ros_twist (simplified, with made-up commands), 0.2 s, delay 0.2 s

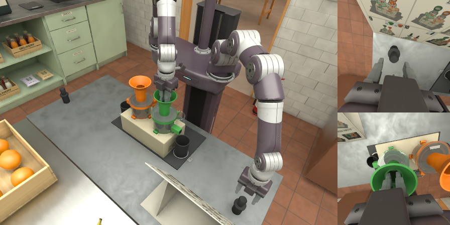R 309 78 296, -1 -1 -100, 7 -100 1, 14. L 363 552 144, 0 0 -100, 6 -100 0, 56. Base. Camera 859 563 903, -56 -47 -68, -67 74 4

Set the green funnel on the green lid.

right_twist: {linear: {x: 0.000, y: -0.002, z: 0.005}, angular: {x: 0.00, y: 0.00, z: 0.00}}
right_gripper: {position: 0.000}
left_twist: {linear: {x: 0.000, y: 0.000, z: 0.000}, angular: {x: 0.00, y: 0.00, z: 0.00}}
left_gripper: {position: 0.056}
cmd_vel: {linear: {x: 0.000, y: 0.000}, angular: {z: 0.00}}
